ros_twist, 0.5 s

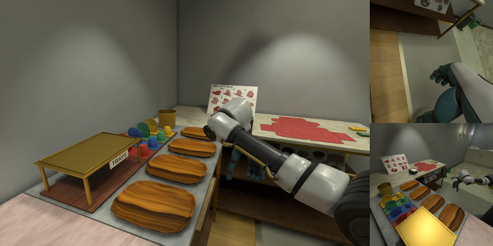R 530 -443 106, 3 24 -97, -40 -89 -23, 80, tips 15 -1 124, 21 94 126, 4 94 125, -12 95 121, -28 96 107. Base. Camera 371 39 445, 60 -73 -32, -77 -64 2

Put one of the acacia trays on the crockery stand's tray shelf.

twist: {linear: {x: 0.080, y: 0.184, z: -0.094}, angular: {x: 0.37, y: -0.52, z: -1.00}}
gripper: {position: 0.080}
thumb: {thumb_x: 0.000, thumb_y: 0.000, thumb_z: 0.000}
index: {index_x: 0.000, index_y: 0.000, index_z: 0.000}
middle: {middle_x: 0.000, middle_y: 0.000, middle_z: 0.000}
ring: {ring_x: 0.000, ring_y: 0.000, ring_z: 0.000}
little: {little_x: 0.000, little_y: 0.000, little_z: 0.000}
cmd_vel: {linear: {x: 0.000, y: 0.000}, angular: {z: 0.000}}
